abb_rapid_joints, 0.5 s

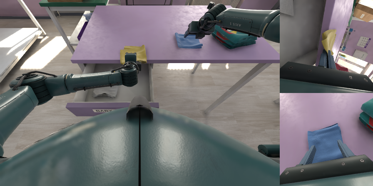R joints 92 32 -113 55 -100 39 38, 734 -305 874, 64 -4 -77, -5 -100 1, 72. L joints 58 22 -86 101 -5 -79 -3, 564 39 841, 90 0 -43, 43 -2 90, 2. Torso joints 335. Base. Head 0 57. Camera 99 0 1249, 54 0 -84, 0 -100 0
T_ROB_R: MoveAbsJ [92.2,32.1,-112.7,54.7,-100.1,38.7,37.6], vmax, fine, tool0;
T_ROB_R: g_MoveTo 72.0;
T_ROB_L: MoveAbsJ [58.0,22.3,-86.2,101.1,-5.2,-78.7,-3.5], vmax, fine, tool0;
T_ROB_L: g_MoveTo 2.5;
Set_torso [334.9];
Set_base [0.0,0.0,0.0];
Set_head [-0.1,57.2];

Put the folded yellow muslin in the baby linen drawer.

T_ROB_L: MoveAbsJ [60.6,22.6,-82.2,104.8,6.3,-83.1,-9.0], vmax, fine, tool0;
T_ROB_L: g_MoveTo 0.0;
Set_base [0.1,0.0,0.0];
